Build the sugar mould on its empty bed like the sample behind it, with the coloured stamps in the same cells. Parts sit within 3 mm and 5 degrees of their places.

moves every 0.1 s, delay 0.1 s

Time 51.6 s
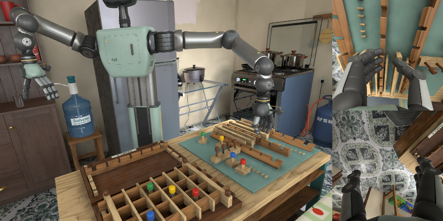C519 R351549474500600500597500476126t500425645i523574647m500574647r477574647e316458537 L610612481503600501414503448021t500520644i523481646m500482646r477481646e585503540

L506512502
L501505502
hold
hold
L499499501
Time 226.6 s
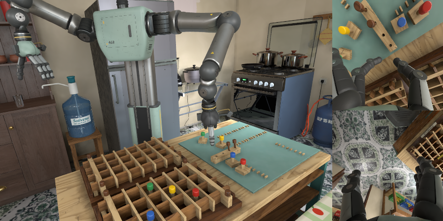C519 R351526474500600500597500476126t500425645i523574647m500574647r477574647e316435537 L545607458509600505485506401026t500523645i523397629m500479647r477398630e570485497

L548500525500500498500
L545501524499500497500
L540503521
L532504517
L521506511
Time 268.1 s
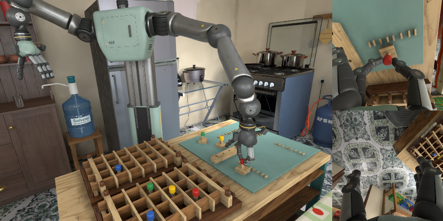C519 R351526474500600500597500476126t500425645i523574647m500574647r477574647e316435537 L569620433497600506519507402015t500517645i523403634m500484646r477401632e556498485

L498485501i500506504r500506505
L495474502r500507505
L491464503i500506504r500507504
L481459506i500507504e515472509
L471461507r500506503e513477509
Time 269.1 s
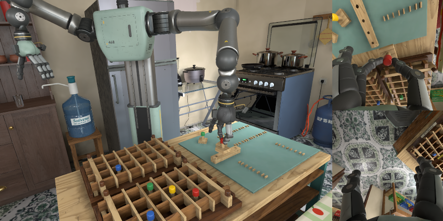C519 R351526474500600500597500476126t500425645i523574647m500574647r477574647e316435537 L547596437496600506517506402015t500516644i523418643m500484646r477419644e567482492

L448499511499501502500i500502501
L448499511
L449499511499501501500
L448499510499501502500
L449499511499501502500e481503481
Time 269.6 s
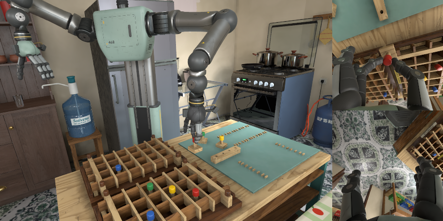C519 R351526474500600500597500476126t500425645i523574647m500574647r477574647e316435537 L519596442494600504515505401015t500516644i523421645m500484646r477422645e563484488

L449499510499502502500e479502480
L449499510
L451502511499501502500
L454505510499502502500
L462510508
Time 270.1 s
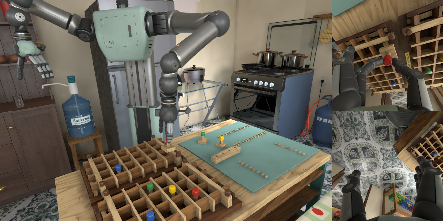C519 R351526474500600500597500476126t500425645i523574647m500574647r477574647e316435537 L491596447492600502513504401015t500516644i523421645m500484646r477422645e552487478

L472514506
L484513504
L493510502
L499505501
hold
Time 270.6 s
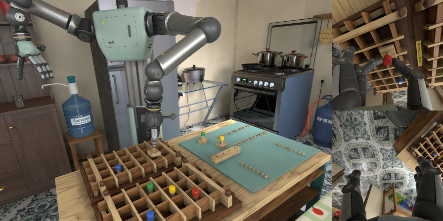C519 R351526474500600500597500476126t500425645i523574647m500574647r477574647e316435537 L477603450491600503512504401015t500516644i523421645m500484646r477422645e543492473

hold
hold
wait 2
L501499501
hold
L501500501
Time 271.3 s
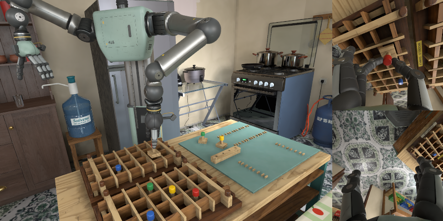C519 R351526474500600500597500476126t500425645i523574647m500574647r477574647e316435537 L478603450491600503512504401015t500516644i523421645m500484646r477422645e543492473

hold
hold
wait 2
L500501500500501500500
L500503500
L501503501500501500500
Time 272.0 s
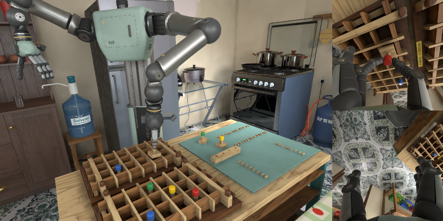C519 R351526474500600500597500476126t500425645i523574647m500574647r477574647e316435537 L478604450491600503511504401015t500516644i523421645m500484646r477422645e543492473

L501502501
L502501502
L502501502
L500502501501500498500
L498504500502500497500e486500492
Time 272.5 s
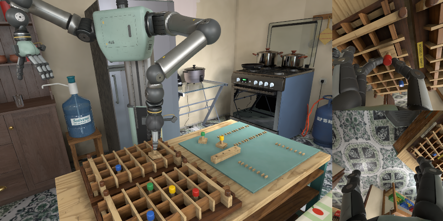C519 R351526474500600500597500476126t500425645i523574647m500574647r477574647e316435537 L478605450491600503510504401015t500516644i523421645m500484646r477422645e543493473

L497504499502500496500
L497504499502500496500
L498504500502500496500
L499504500
L499504501500500499500
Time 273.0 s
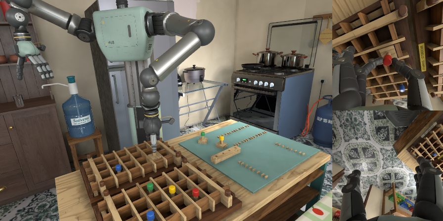C519 R351526474500600500597500476126t500425645i523574647m500574647r477574647e316435537 L477608449497600507511507401015t500516644i523421645m500484646r477422645e535494469

L501505501
L501505501
L500505501
L500505501
L500505501
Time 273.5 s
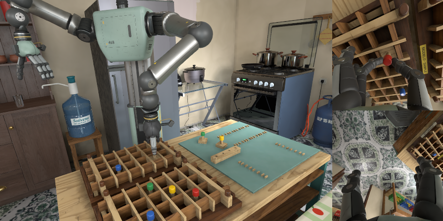C519 R351526474500600500597500476126t500425645i523574647m500574647r477574647e316435537 L477611449498600507511507401015t500516644i523421645m500484646r477422645e533496469

L500505501
L501505501
L501504501
L501504501
L500502501
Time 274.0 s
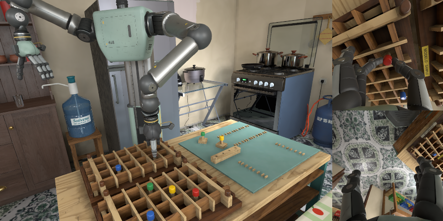C519 R351526474500600500597500476126t500425645i523574647m500574647r477574647e316435537 L477614449498600507511507401015t500516644i523421645m500484646r477422645e533498469

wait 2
Lt500483493i500501500m500526487
Lt500492497m500513495
Lt500501500i500499500m500501500
Li500499500m500499500
hold
Lt500500499m500499500
Lt500502500i500499499m500499500r500498499
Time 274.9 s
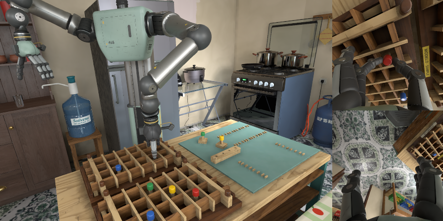C519 R351526474500600500597500476126t500425645i523574647m500574647r477574647e316435537 L477615449498600507511507401019t500518645i523421645m500482647r477422645e532498469

Lt500506500i500496498m500495500r500495498
Lt500507500i500487493m500495500r500488494
Lt500505500i500484490m500496500r500486492
Li500484489m500499500r500487492
Lr500488491
L500497501i500492493r500490493
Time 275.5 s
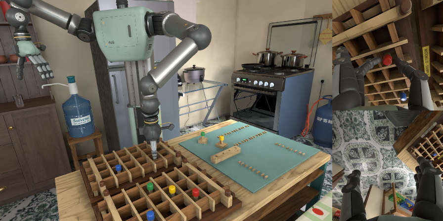C519 R351526474500600500597500476126t500425645i523574647m500574647r477574647e316435537 L477615449498600507511507401030t500525645i523407637m500477647r477409638e532498469

L500492501i500493494r500493494
L501487500i500496496r500495496
L507484503
L514481507i500498498
L527484513i500498498r500496497
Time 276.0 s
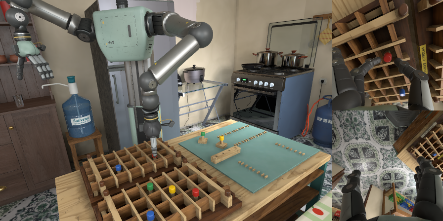C519 R351526474500600500597500476126t500425645i523574647m500574647r477574647e316435537 L478610449498600507511507401030t500525645i523399631m500477647r477400631e535495469

L539492519
L547498523r500498498
L550500524e537492526
L550500524e535491528
L548500523e534492531
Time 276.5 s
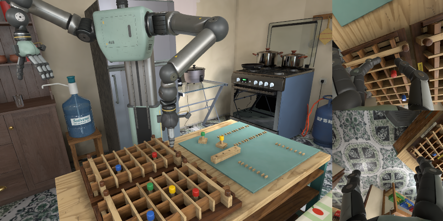C519 R351526474500600500597500476126t500425645i523574647m500574647r477574647e316435537 L499606459498600507511507401030t500525645i523398629m500477647r477397629e554490480

L548499523e533491534
L549499524
L549499524
L549500524
L549499523
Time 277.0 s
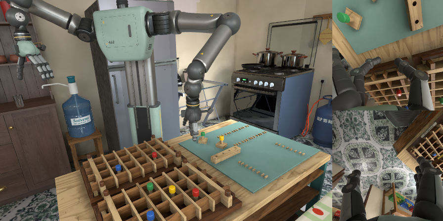C519 R351526474500600500597500476126t500425645i523574647m500574647r477574647e316435537 L525607471498600506511507401030t500525645i523398629m500477647r477397629e572486500

L549499524
L549500525
L548501524
L540506520
L532513516
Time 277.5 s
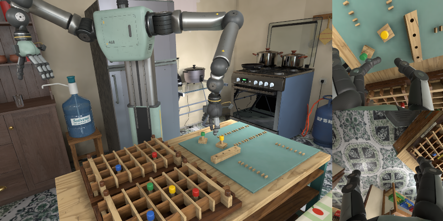C519 R351526474500600500597500476126t500425645i523574647m500574647r477574647e316435537 L552607483498600506511506401030t500525645i523398629m500477647r477397629e582481522

L520516510
L508513505
L501508502
hold
hold
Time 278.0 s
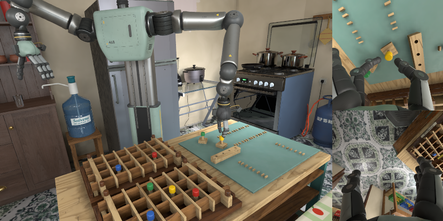C519 R351526473500600500597500476126t500425645i523574647m500574647r477574647e316435536 L562614488498600506511506401030t500525645i523398629m500477647r477397629e582481524

hold
hold
hold
hold
L498499500
hold
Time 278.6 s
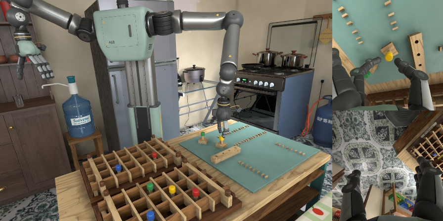C519 R351526474500600500597500476126t500425645i523574647m500574647r477574647e316435536 L562614488498600506511506401030t500525645i523398629m500477647r477397629e582481524

hold
hold
L500504501
L500510501
L500511501
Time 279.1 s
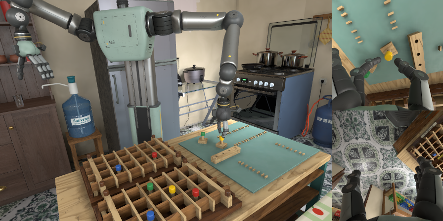C519 R351526474500600500597500476126t500425645i523574647m500574647r477574647e316435536 L561615488498600506511506401030t500525645i523398629m500477647r477397629e582482523

L500508502
L499505501500501500500
L500503501
hold
hold
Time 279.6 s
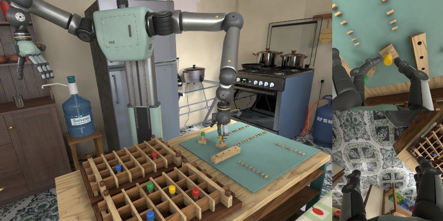C519 R351526474500600500597500476126t500425645i523574647m500574647r477574647e316435536 L562620488498600506510506401030t500525645i523398629m500477647r477397629e581484519

hold
Lt500497500m500504500
Lt500496500m500505500
Lt500496500m500505500
Lt500496500m500505500
Lt500496500m500505500
Lt500496500m500505500
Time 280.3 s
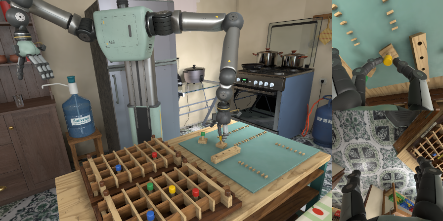C519 R351526474500600500597500476126t500425645i523574647m500574647r477574647e316435536 L562620488498600506510506401021t500521645i523398629m500482647r477397629e581484519

Lt500500501m500501499
Lt500494498i500502502m500511496r500503502
Lt500487495i500505504m500522490r500506505
Lt500481492i500506505m500528486r500506505
L499496501t500482492i500506505r500506505
L499490502t500481492i500506505r500506505
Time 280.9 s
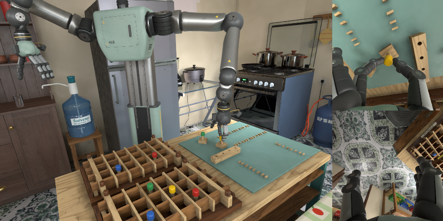C519 R351526474500600500597500476126t500425645i523574647m500574647r477574647e316435536 L562620488498600506510506401015t500519645i523402633m500486646r477403633e581484519

L497480501i500507505r500507505
L494467500i500507505m500527487r500507504
L486460497i500507504r500507504
L475459494i500507504r500507504
L464467490500501500500i500507504r500507504
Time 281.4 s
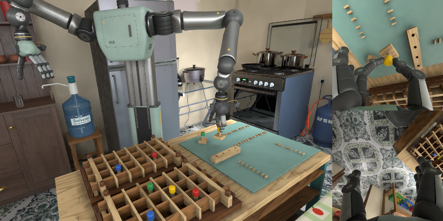C519 R351526474500600500597500476126t500425645i523574647m500574647r477574647e316435536 L557605487498600506510506401015t500519644i523412640m500486646r477412640e583479528

L455478486500504501500i500507504r500507504
L452489485500505501500i500507504r500507503
L450495484499505501500
L449498485499504501500
L449499486499504502500
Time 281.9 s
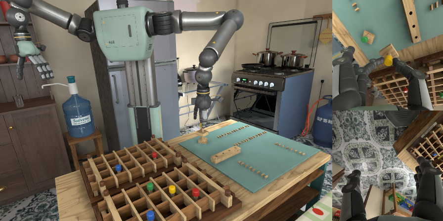C519 R351526473500600500597500476126t500425645i523574647m500574647r477574647e316435536 L533596479497600505503505400015t500519644i523420645m500486646r477422645e581481518

L450499486499503502500
L449499485499503501500
L450499485499504501500e471509457
L450500485499504501500e468508458
L449499484499503501500e465509460
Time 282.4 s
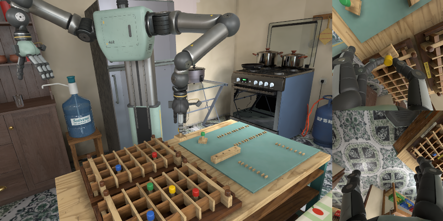C519 R351526474500600500597500476126t500425645i523574647m500574647r477574647e316435537 L506596470495600504496504400015t500519644i523421645m500486646r477422645e569487496

L449499485499503501500e463509463
L450499486499504501500e461507466
L450499485499504501500
L451501486499504502500
L451504485498504502500
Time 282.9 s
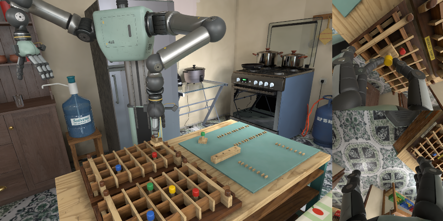C519 R351526474500600500597500476126t500425645i523574647m500574647r477574647e316435537 L478596461494600503489503401015t500519644i523421645m500486646r477422645e549491476

L457507487498504501500
L465512490
L478514494
L490512497
L497507499
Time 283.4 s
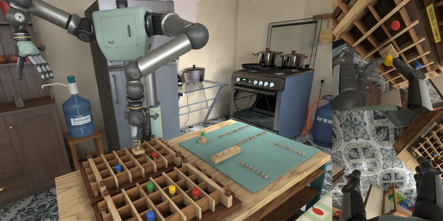C519 R350526474500600500597500476126t500425645i523574647m500574647r477574647e316435537 L459602455493600502485501401015t500519644i523421645m500486646r477422645e530497467

L501503501
hold
L501499501
hold
hold
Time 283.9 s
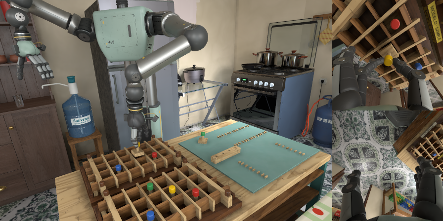C519 R351526474500600500597500476126t500425645i523574647m500574647r477574647e316435537 L459604455493600502485501401015t500519644i523421645m500486646r477422645e529498467

hold
L502499501
hold
hold
hold
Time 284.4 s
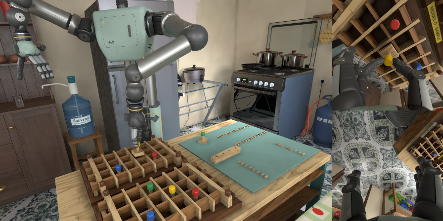C519 R351526474500600500597500476126t500425645i523574647m500574647r477574647e316435537 L459603455493600502485501401015t500519644i523421645m500486646r477422645e529498467

L500500501
L500501501
L501502502500501500500
L501503502
L501503501
L501502501
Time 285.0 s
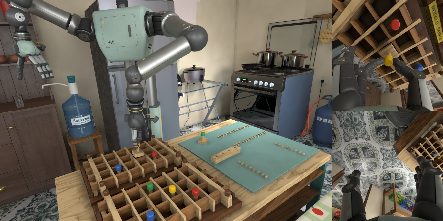C519 R351526474500600500597500476126t500425645i523574647m500574647r477574647e316435537 L459605455493600502484501401015t500519644i523421645m500486646r477422645e529499467

L502501502
L501501502501500499500
L499502501502500497500
L498504500502500496500
L498504499502500496500
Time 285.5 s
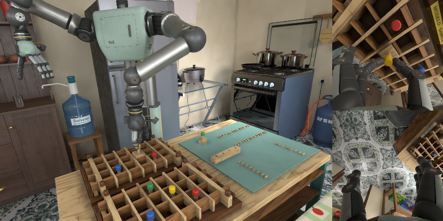C519 R351526474500600500597500476126t500425645i523574647m500574647r477574647e316435537 L459606456495600504484503401015t500519644i523421645m500486646r477422645e527500467

L498504499502500497500
L499504499501500497500
L499505501
L500505501
L501505501500500500500e494500498
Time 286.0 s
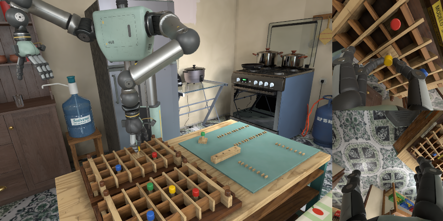C519 R351526474500600500597500476126t500425645i523574647m500574647r477574647e316435537 L458609455500600506484506401015t500519644i523421645m500486646r477422645e521501465

L501504501
L500504501
L500505501
L501505501
L501505501
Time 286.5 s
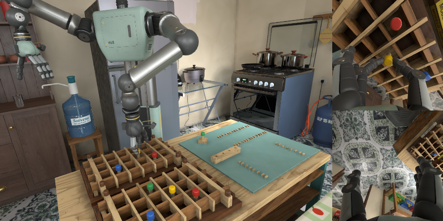C519 R351526474500600500597500476126t500425645i523574647m500574647r477574647e316435537 L458612455500600506484506401015t500519644i523421645m500486646r477422645e519502465

L501505501
L501505501
L500503501
hold
Lt500481491i500501500m500526487
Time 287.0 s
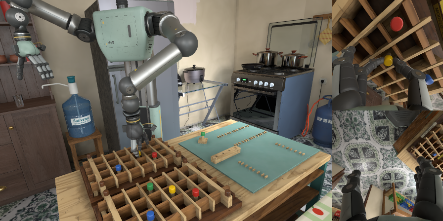C519 R351526474500600500597500476126t500425645i523574647m500574647r477574647e316435537 L458615455500600507484507401015t500519644i523421645m500486646r477422645e519503466

hold
Lt500482492m500525488
Lt500491497m500513495
Lt500501500i500499500m500501500
Lm500500499
Lt500501500m500500499
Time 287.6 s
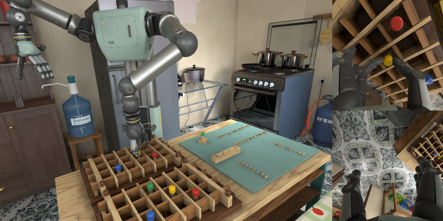C519 R351526474500600500597500476126t500425645i523574647m500574647r477574647e316435537 L458615455500600506484506401016t500519644i523422645m500485647r477422645e518503466

Lt500501500m500500499
Lt500502500i500499499m500499500r500498499
Lt500506500i500496498m500494500r500495498
Lt500506500i500487492m500492500r500488494
Lt500504500i500484491m500494500r500486492
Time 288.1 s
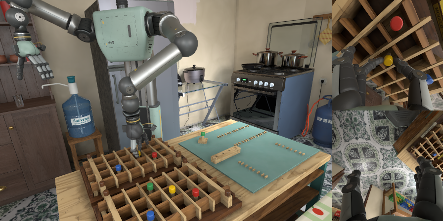C519 R351526474500600500597500476126t500425645i523574647m500574647r477574647e316435537 L458615455500600506484506401020t500521645i523421645m500483646r477422644e518503466

Lt500501500i500485490r500487492
L501498501i500488491r500488491
L501497501t500499500i500494495r500491493
L501493501i500497497r500493494
L501487501r500496497
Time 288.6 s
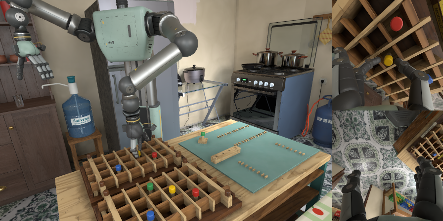C519 R351526474500600500597500476126t500425645i523574647m500574647r477574647e316435537 L458615455500600506484506401031t500525645i523404635m500477646r477403633e519503466

L506483504i500496497
L514481508r500498499
L526485516i500496496
L539492523i500496497
L547498528i500496496
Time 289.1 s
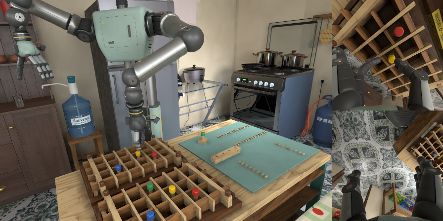C519 R350526474500600500597500476126t500425645i523574647m500574647r477574647e316435537 L464607458500600506484506401030t500525645i523402633m500477646r477397629e527499467

L548500529i500497498
L547500529i500496496
L547500529
L547500529i500496497
L546499528
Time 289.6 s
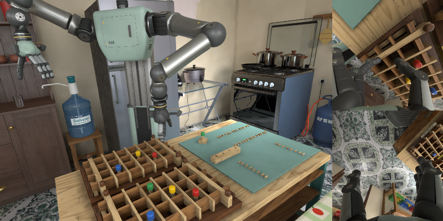C519 R351526474500600500597500476126t500425645i523574647m500574647r477574647e316435537 L490606473500600506484506401030t500525645i523400631m500477646r477398629e552496480

L547499529
L548500530
L547500529
L547499529
L546500530
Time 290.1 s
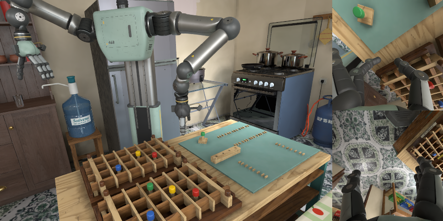C519 R351526474500600500597500476126t500425645i523574647m500574647r477574647e316435537 L515606488500600506484506401030t500525645i523397629m500477646r477398629e572490502

L546501529501500500500
L540506526
L532513521
L520516513
L509514506
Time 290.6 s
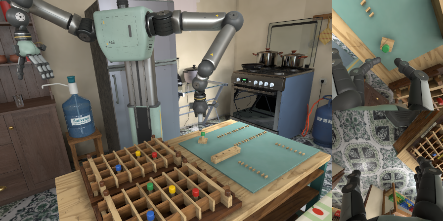C519 R351526474500600500597500476126t500425645i523574647m500574647r477574647e316435537 L538610502500600506484506401030t500525645i523397629m500477646r477398629e582482523

L502508502
L500503501
hold
hold
hold
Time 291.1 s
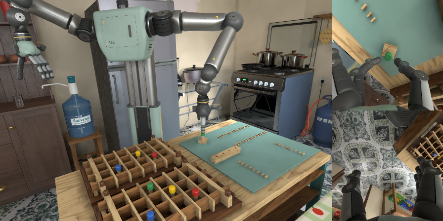C519 R351526473500600500597500476126t500425645i523574647m500574647r477574647e316435536 L540614503500600507484507401030t500525645i523397629m500477646r477398629e582483522

hold
hold
L498500501
hold
hold
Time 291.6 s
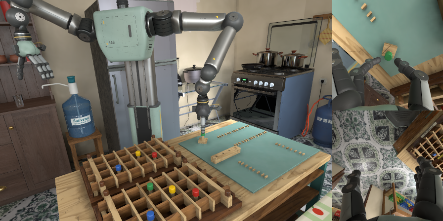C519 R351526474500600500597500476126t500425645i523574647m500574647r477574647e316435536 L540614503500600507484506401030t500525645i523397629m500477646r477398629e582483522

L500500501
L500505501
L500510501
L500510501
L500508501
L500505501
